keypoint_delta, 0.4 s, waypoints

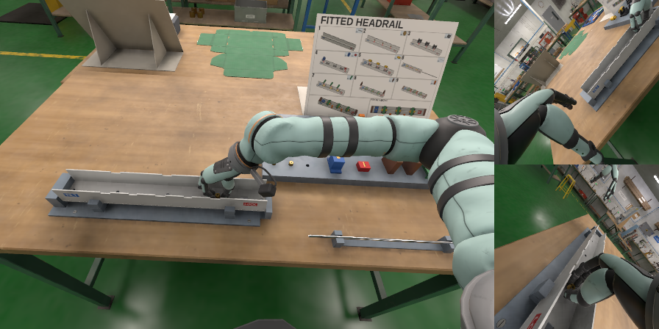R -46 450 292, -1 100 2, -100 -1 3, 11, tips 13 27 104, 21 49 105, 5 53 105. L -430 334 155, 0 100 0, -13 0 -99, 81, tips 13 10 103, 18 -89 104, 3 -90 105. Base. Head -18 42. Camera 467, 3 76 65, 100 -4 0

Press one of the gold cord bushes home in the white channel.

R484487514507498478498499478t500497500i499505500m500501500 L500500500
